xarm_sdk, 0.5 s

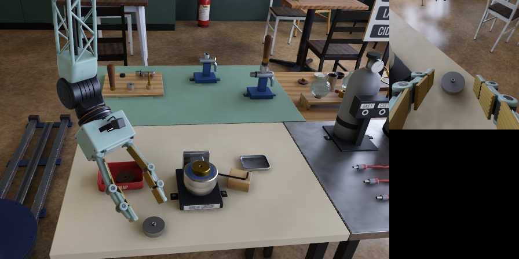R 712 -407 826, 47 -59 -66, -78 -63 0, 81. Base. Camera 726 -1061 1484, 13 82 -55, 99 -12 5
arm.set_servo_cartesian([712.4, -406.7, 826.4, 179.6, -49.0, -50.8])
arm.set_gripper_position(389)
base.move(0.0, 0.0, 0.0)

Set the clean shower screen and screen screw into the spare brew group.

arm.set_servo_cartesian([718.3, -413.7, 813.2, 179.8, -49.2, -50.7])
base.move(0.0, -0.1, 0.0)
